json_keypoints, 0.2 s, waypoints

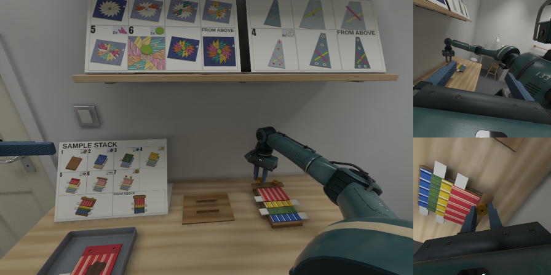R 455 -569 88, -2 1 -100, 98 18 -2, 25. L 397 61 414, -39 -92 -7, -92 39 3, 110. Base. Camera 106 -52 534, 76 -51 -39, -56 -83 0
{"right": {"points": [456.9, -570.2, 208.0, 432.8, -572.7, 88.3, 476.8, -564.8, 87.6]}, "left": {"points": [443.8, 170.9, 422.6, 337.0, 86.2, 416.1, 456.6, 35.4, 412.5]}, "base": [0.0, 0.0, 0.000]}

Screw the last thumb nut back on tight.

{"right": {"points": [456.6, -572.4, 206.9, 435.4, -574.4, 87.3, 473.6, -567.5, 86.7]}, "left": {"points": [443.9, 170.9, 422.8, 337.1, 86.2, 416.3, 456.7, 35.4, 412.7]}, "base": [-0.1, 0.1, 0.000]}
